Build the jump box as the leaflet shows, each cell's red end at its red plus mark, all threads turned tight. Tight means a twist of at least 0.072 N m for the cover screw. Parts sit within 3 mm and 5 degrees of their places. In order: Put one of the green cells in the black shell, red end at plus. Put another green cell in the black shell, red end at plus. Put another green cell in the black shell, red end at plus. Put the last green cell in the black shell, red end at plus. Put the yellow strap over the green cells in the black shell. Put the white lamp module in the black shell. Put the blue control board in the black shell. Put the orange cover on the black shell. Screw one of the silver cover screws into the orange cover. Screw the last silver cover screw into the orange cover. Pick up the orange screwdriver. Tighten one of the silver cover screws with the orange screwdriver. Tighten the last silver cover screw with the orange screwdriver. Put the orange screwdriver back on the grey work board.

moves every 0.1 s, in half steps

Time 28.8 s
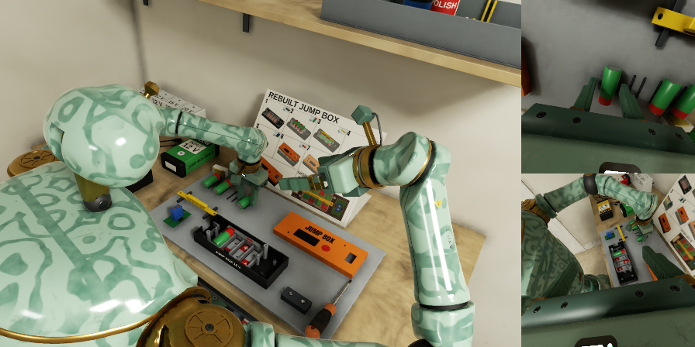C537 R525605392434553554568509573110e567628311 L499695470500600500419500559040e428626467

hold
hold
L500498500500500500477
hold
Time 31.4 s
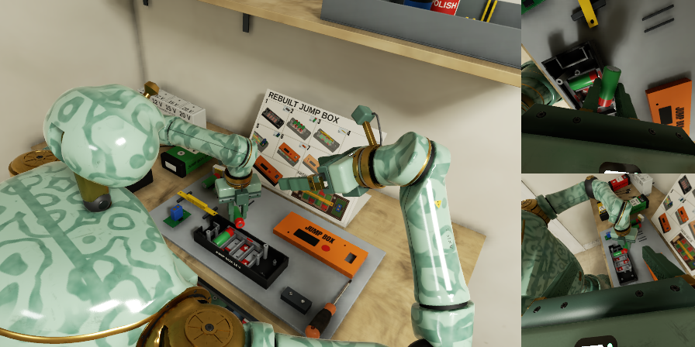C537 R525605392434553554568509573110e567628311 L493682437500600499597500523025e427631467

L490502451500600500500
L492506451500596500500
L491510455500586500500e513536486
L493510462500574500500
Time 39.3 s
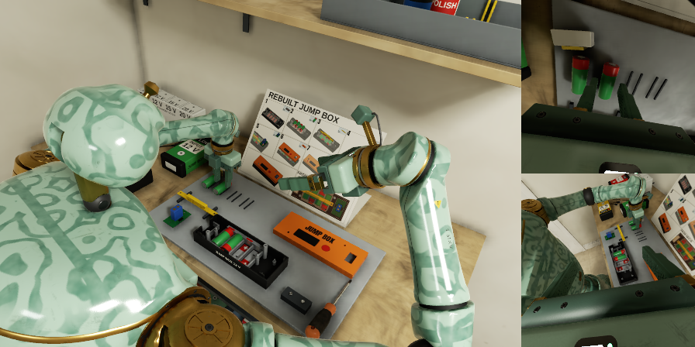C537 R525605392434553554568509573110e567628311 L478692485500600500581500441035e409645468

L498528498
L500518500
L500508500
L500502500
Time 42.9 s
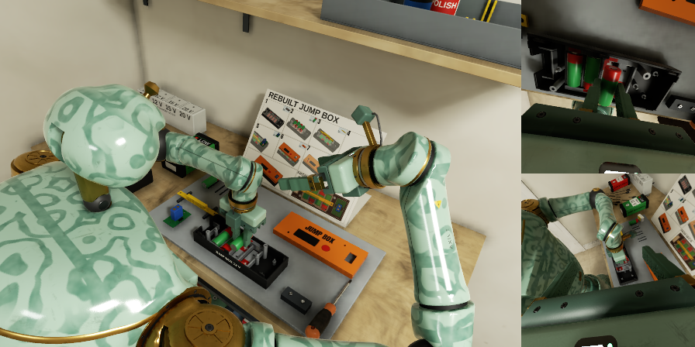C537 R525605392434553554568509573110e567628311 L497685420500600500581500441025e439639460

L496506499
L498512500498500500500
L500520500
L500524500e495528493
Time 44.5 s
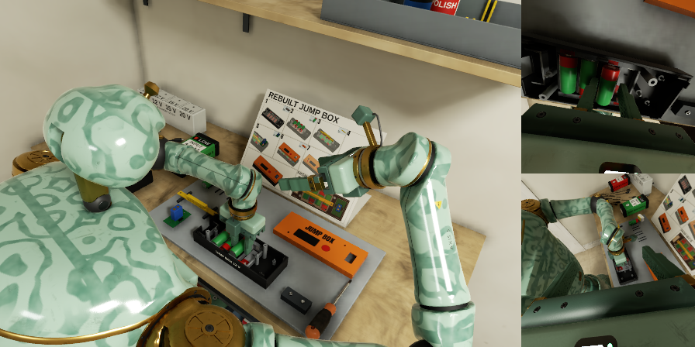C537 R525605392434553554568509573110e567628311 L497691419500600499581499441034e437645458

L498494502
L498482502
L498474500
L498478500
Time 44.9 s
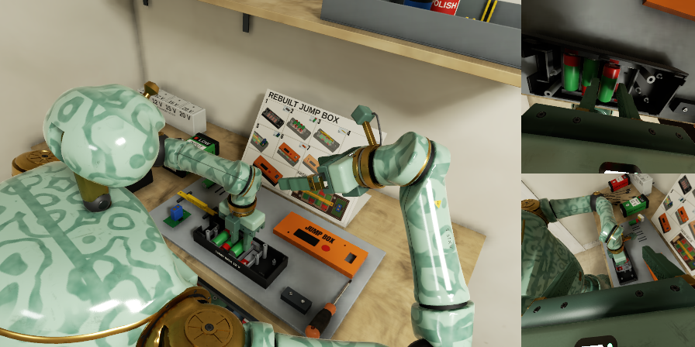C537 R525605392434553554568509573110e567628311 L497688420500600499581499441031e437643459

L498488502
L500494502
hold
hold
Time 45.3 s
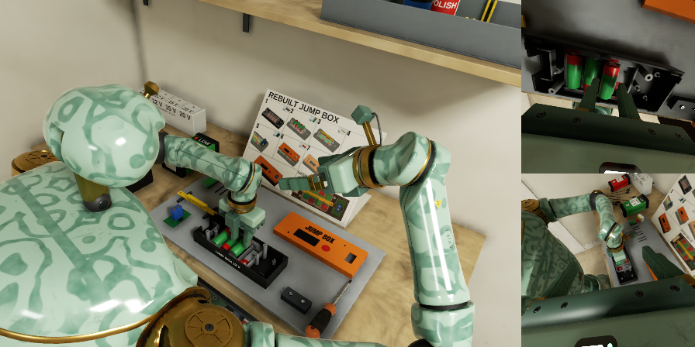C537 R525605392434553554568509573110e567628311 L497686420500600499581499441031e437641460

L498498498500500500481
L498498500
hold
L500500500
hold
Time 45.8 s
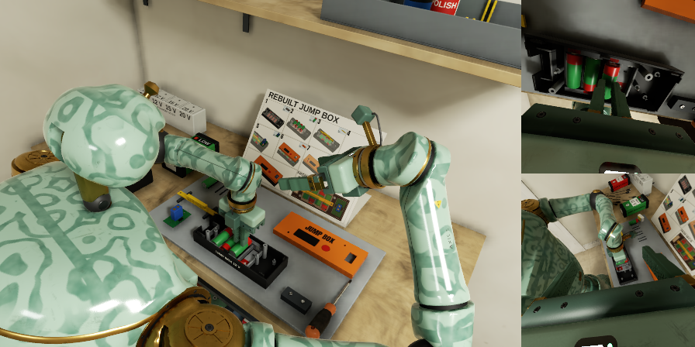C537 R525605392434553554568509573110e567628311 L497686420500600499581499441012e437641460

L500502500
L498506500
L498514500
L500520500
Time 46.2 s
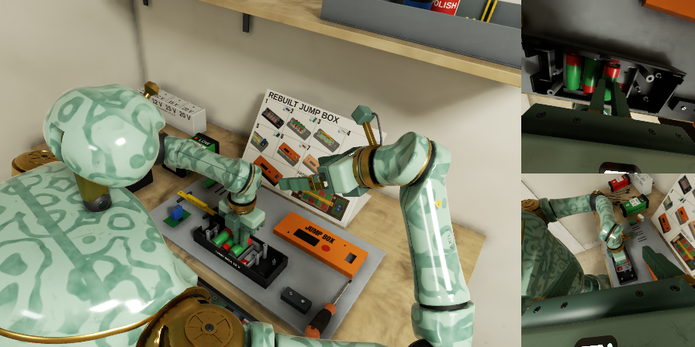C537 R525605392434553554568509573110e567628311 L497688420500600499581499441012e437642459

L500520500
L498518498
L498516500
L498514500
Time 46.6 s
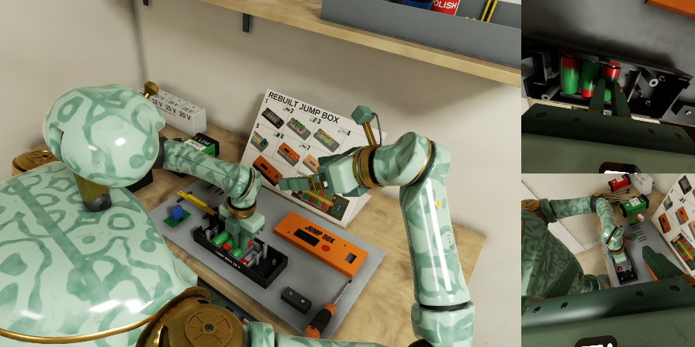C537 R525605392434553554568509573110e567628311 L497691420500600499581499441012e437645459

L500514500
hold
hold
R506508499500502500500 L498510500
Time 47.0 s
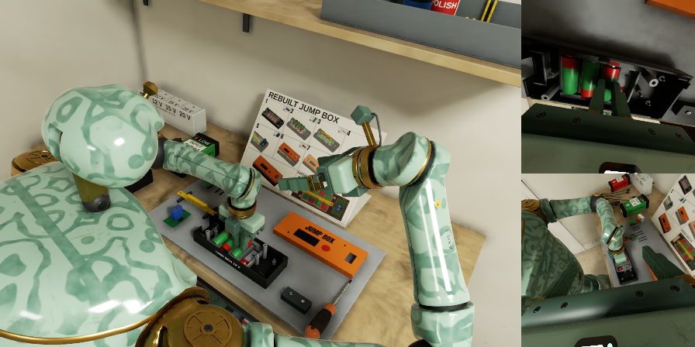C537 R525605392435553554568509573110e567628311 L497691420500600499581499441012e437645459

R513522497500504498500 L498500500
R526550491501510496500 L498478500
R540578484499516494500 L497454504
R551598478500520492500 L492440521
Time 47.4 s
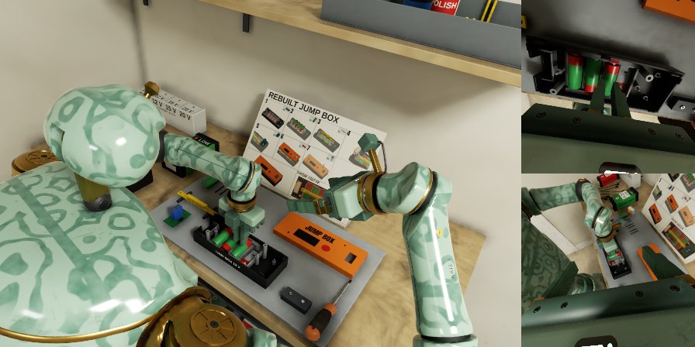C537 R532619390442555560575506566110e565633302 L497684421500600499581499441012e437641460

R558608477502522492500 L485442546e475462523
R557616479502522492500 L474460578e449480528
R555618479500520492500 L465480603500502502528e433494529
R545600481499518494500 L460492614
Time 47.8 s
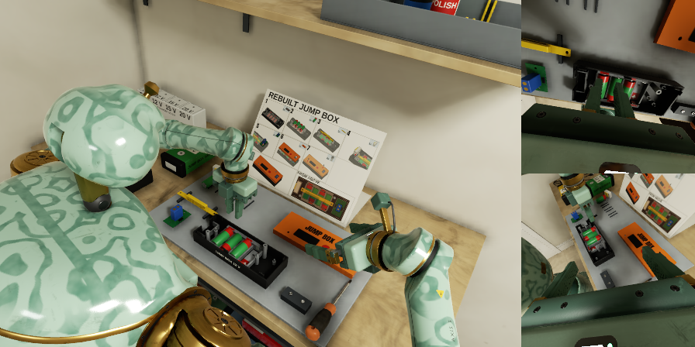C537 R545644385455557569585502553110e559638282 L490677440500600499580499440035e427636466

R534576484499514496500 L460498618
R520544492498508498500 L460500618
R509516498 L460500618
L459500620
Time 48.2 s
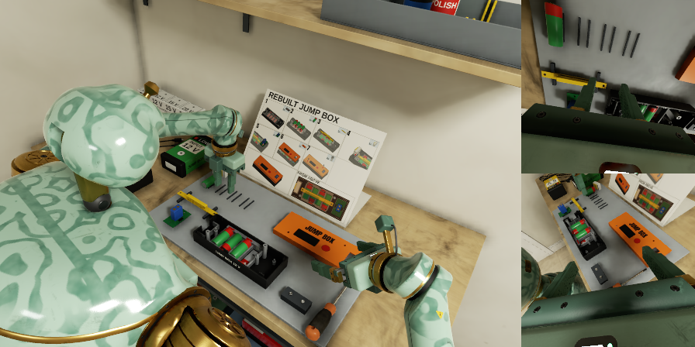C537 R549652384460557572587500549110e556637276 L481677466500600499580499440040e412636470

L460502618502502500500
L462508615
L464520607
L473532584e493528494
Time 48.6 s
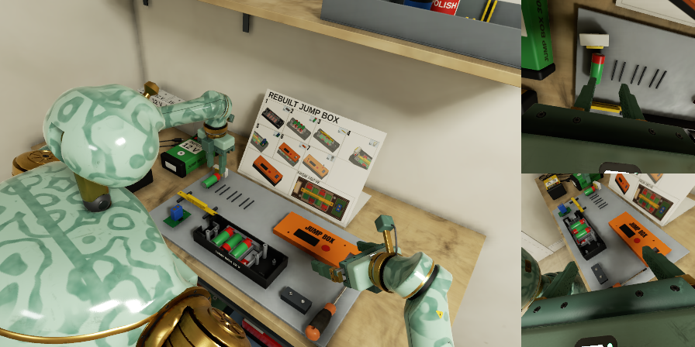C537 R549652384460557571587500549110e556637276 L473679488500600499580499439040e405638470

L483542556
L493540525
L499530506
L500516500
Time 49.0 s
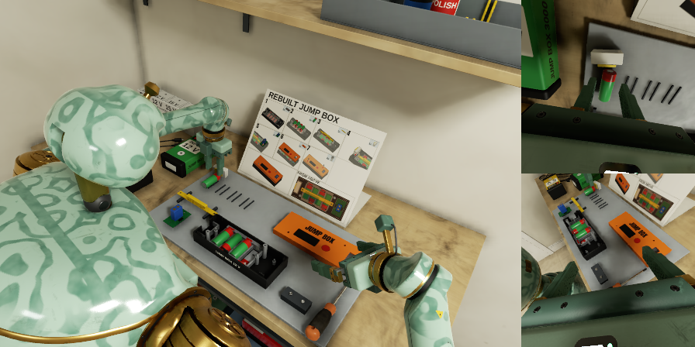C537 R549652384460558571587501549110e556637276 L470688496500600499580500439040e405644469

L500506498
hold
hold
hold
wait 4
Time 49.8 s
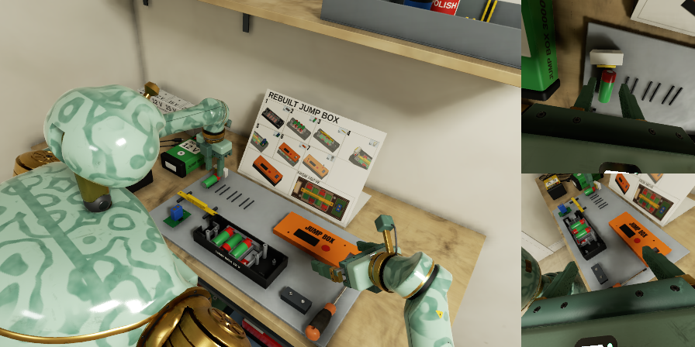C537 R549652384460557571587501549110e556637276 L470688496500600500580500439040e405644468

L500502500
R498498500 L500506500500498498500
L500514500
L498520498500498500500
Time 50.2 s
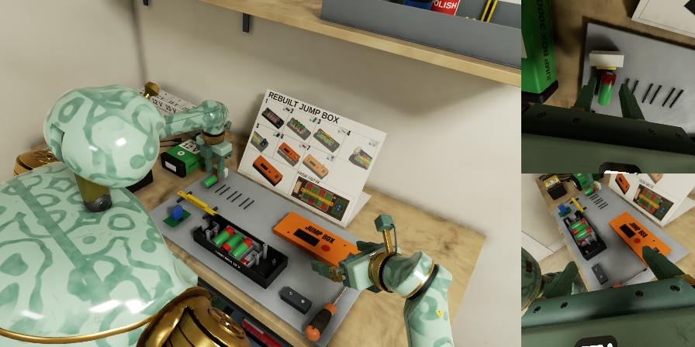C537 R549652384460558571587501549110e556637276 L471691496500600500580499440040e405645468

R498500498 L498524498
L500524500
L500516500
L498508498
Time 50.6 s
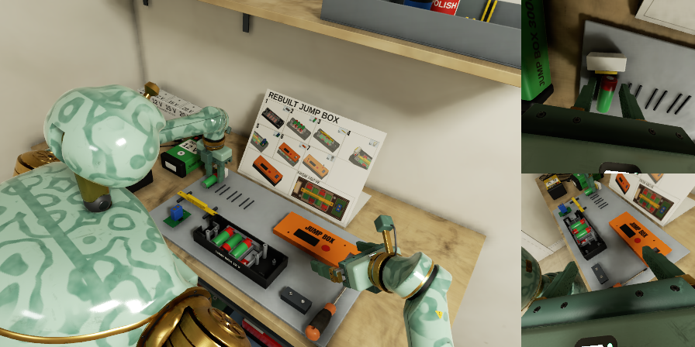C537 R549652384460557571587501549110e556637275 L470695496500600500581500441040e405648467

hold
hold
L500498500500500500477
hold
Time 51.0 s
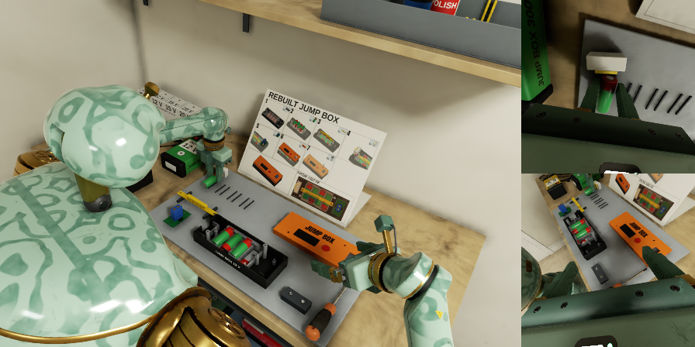C537 R549652384460557571587501549110e556637275 L470695496500600500581500441025e405648467

hold
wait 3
L500494500
L500486500
L498466498
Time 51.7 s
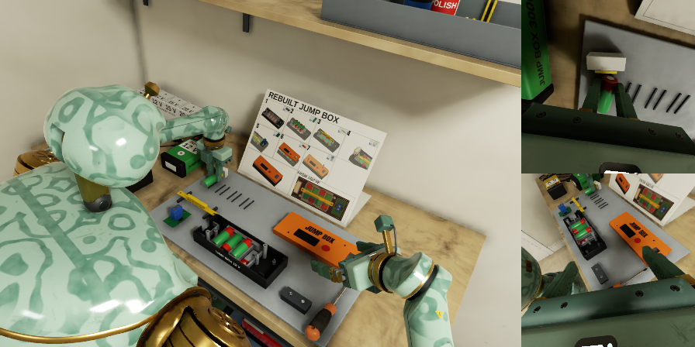C537 R549652384460557571587501549110e556637275 L471694496500600500580500441025e405647467

L499450496500496500500
L504442482500480500500
L512444464500462500500
L520460441500436500500
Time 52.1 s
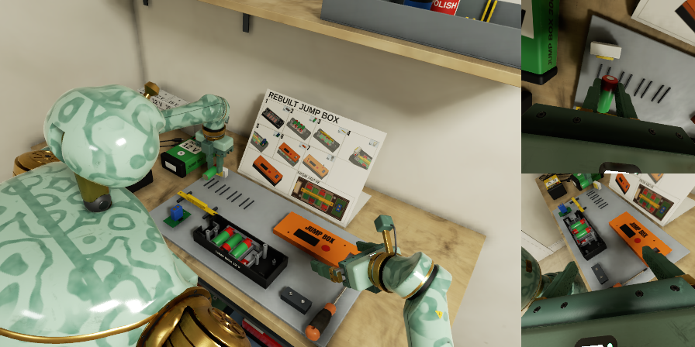C537 R549652384460557571587501549110e556637275 L472682492501600500589500453025e404640470

L527480420500414500500
L529492410500406500500
L531498406498402500500
L531500406498400498500
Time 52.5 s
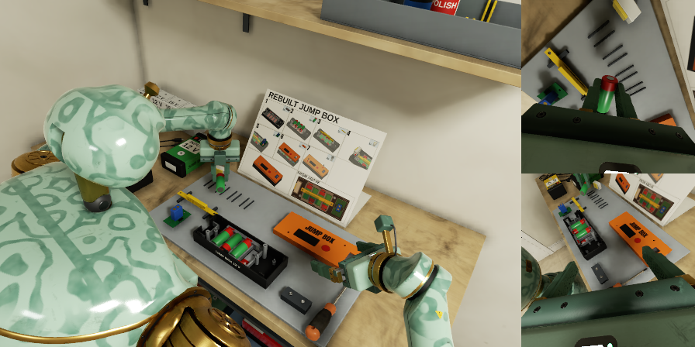C537 R549652384460557571587501549110e556637276 L479680473500600501598500521025e407634471

L531498406500400498500
L531498406500400500500
L531500406498400500500e548476494
L531500408498402498500e553476490
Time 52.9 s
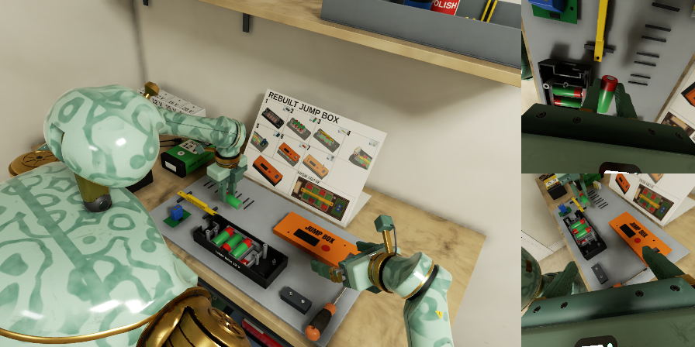C537 R549652384460558571587501549110e556637275 L486680453500600501556499583025e416628470

L531498408500400498500e558470487
L531498408500400498500
L531498408500400498500
L531500408500400498500
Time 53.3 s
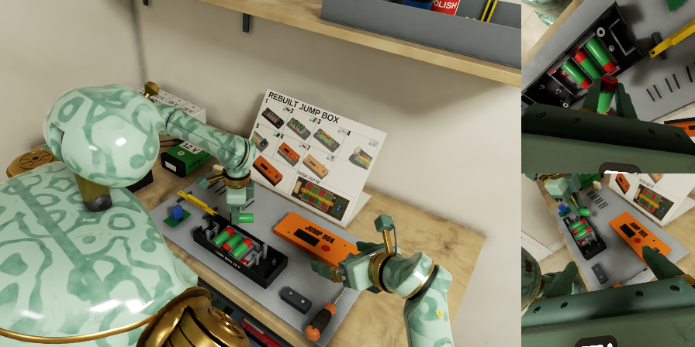C537 R549652384460558571587501549110e556637276 L493680433500600501484499599025e430620466

L531502410500402498500
L529508420498412498500
L524514431498426498500e552488466
L515516456500450498500
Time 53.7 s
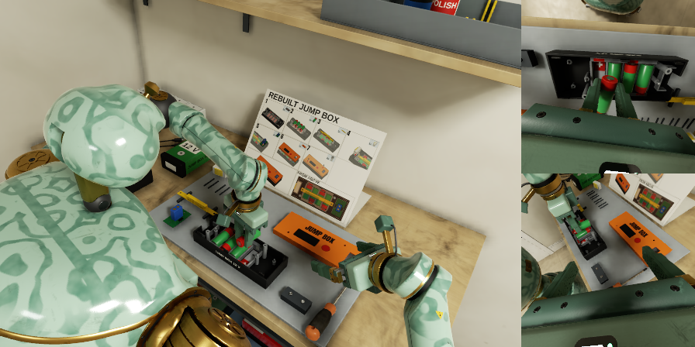C537 R549652384460558571587501549110e556637275 L500682415499600501426499568025e445614458

L506516479500476498500
L502512492
L498506500498498500500
hold
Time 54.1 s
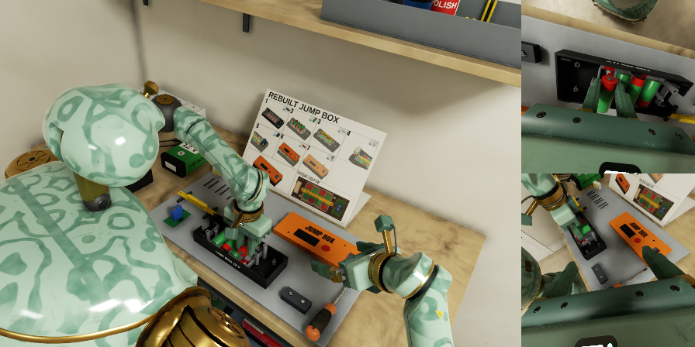C537 R549652384460557571587501549110e556637275 L501685412500600500419500559025e447615457

L500500500
hold
L500498500
hold
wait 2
